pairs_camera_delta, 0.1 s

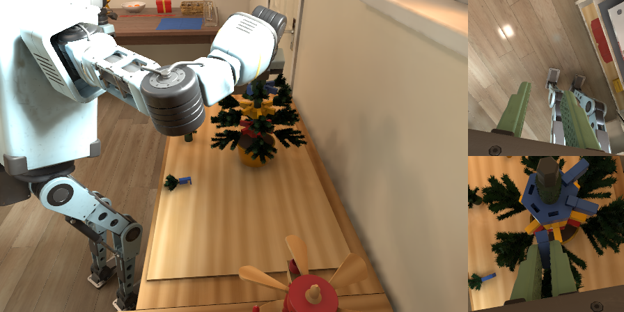R 67 -199 884, -4 45 89, 100 -5 6, 11. L -537 -434 1317, 0 80 60, 80 36 -47, 34. Base. Camera 700, 0 -79 -61

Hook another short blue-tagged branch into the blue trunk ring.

R: position x=+11 y=-16 z=+14 rotation rx=+0.2 ry=+0.2 rz=-0.1 grip=-11 | L: position x=+0 y=+0 z=-1 rotation rx=+0.0 ry=+0.0 rz=-0.1 | base forward=+0 left=+0 turn_left=+0.0
